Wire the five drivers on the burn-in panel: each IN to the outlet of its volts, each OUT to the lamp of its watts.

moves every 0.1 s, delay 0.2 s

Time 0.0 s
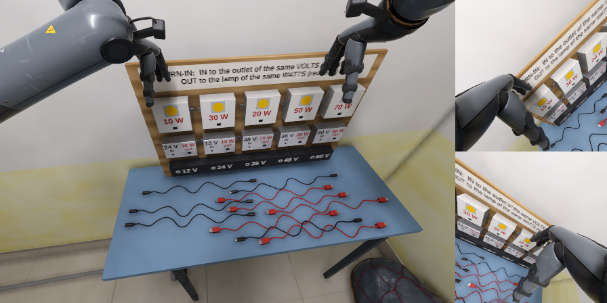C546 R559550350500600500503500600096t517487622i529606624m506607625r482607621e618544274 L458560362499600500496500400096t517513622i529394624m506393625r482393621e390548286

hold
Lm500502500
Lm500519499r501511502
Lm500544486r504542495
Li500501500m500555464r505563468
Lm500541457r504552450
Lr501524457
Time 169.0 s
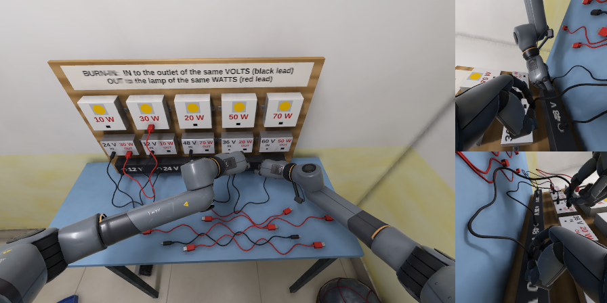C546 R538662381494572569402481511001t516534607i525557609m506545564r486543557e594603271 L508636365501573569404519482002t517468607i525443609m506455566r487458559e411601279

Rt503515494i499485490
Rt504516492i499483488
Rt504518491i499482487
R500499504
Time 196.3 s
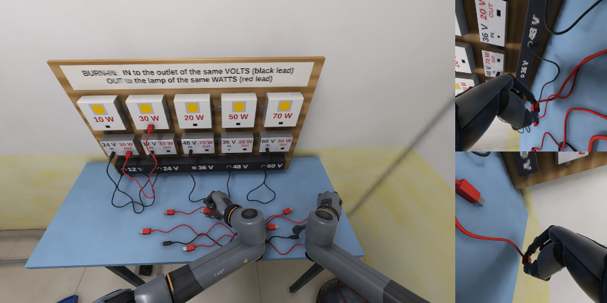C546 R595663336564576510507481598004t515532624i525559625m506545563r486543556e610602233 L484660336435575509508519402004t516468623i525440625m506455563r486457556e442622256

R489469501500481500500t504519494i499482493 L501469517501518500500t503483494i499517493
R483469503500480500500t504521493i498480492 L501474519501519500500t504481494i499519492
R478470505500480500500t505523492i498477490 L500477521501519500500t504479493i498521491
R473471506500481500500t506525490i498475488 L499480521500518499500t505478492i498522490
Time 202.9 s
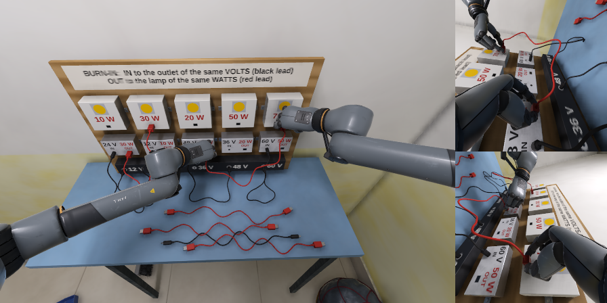C546 R546603381496569572404477517003t514532623i524558625m506545563r486543556e620551273 L482634377500569572405522478002t514467623i525441624m506455563r486457556e398592276

R499502509506499500500 L500502510506500500500
R499503511506499500500 L500503511507500500500
R499504513506500500500 L500503512506500500500
R500504514504500500500 L499504514
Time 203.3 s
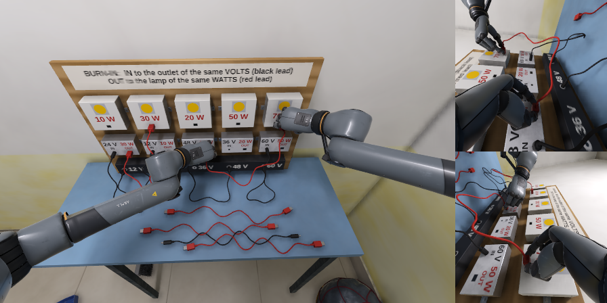C546 R546603382496564577404475515003t514532623i524558624m506545563r486543556e620558272 L482634379500564577405524480002t514467622i525441624m506455563r486457556e400597275

R500504516502500500500 L499504515502500501500
R500504517 L499503516
R500504517 L499504516
L499504516
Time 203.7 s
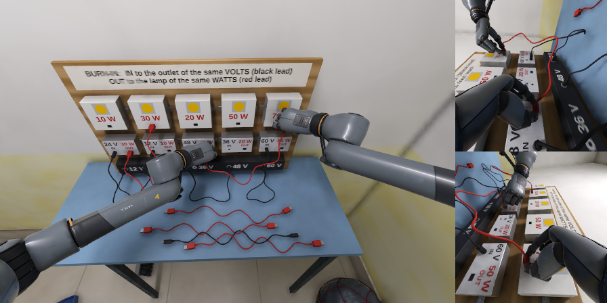C545 R546603384496561579404474515003t514532623i524558624m506545563r486543556e620562273 L482634381500561579405524481002t514467622i525441624m506455563r486457556e402599275

hold
R501504514
hold
hold
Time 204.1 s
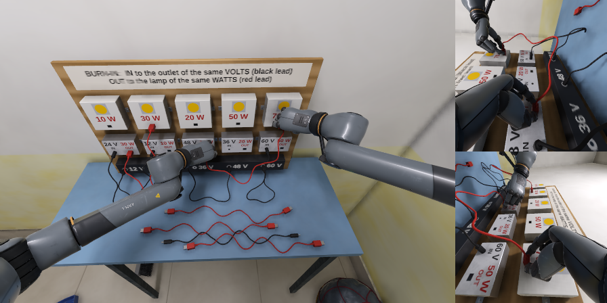C545 R546603384495561579404474515003t513532623i524557624m506545563r486543556e619562273 L482634381500561579405525481002t514467622i525441624m506455563r486457556e402599275

hold
R501503509t504517495i499484494 L499502508t503485495i499514494
R501501504t499500500i500499500 L500501504t499500500i500501500
R501501503t500499500i500501500 L500501502t500501500i500499500
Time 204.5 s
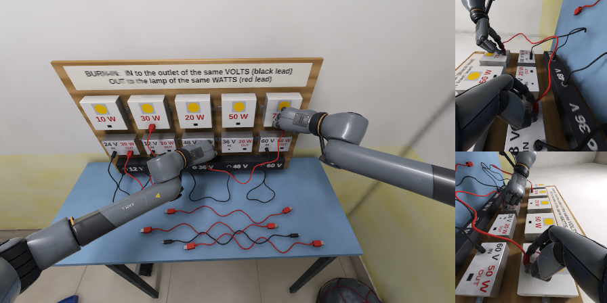C546 R546603384496561579404474515003t513532623i524558624m506545563r486543556e620563272 L482634381500561579405524481003t514467622i525441624m506455563r486457556e402599274

R501501501t500499500i500501500 L500500500t500501500i500499500
R500500497t500498499i500501499 L499500498t501501500i500498500
R500499493t500498500i500502500 L500498494t500502500i500498500
R500496488t502493500i501507500m500499504r500498504 L500496488t502506500i501495500m500501504r500501504
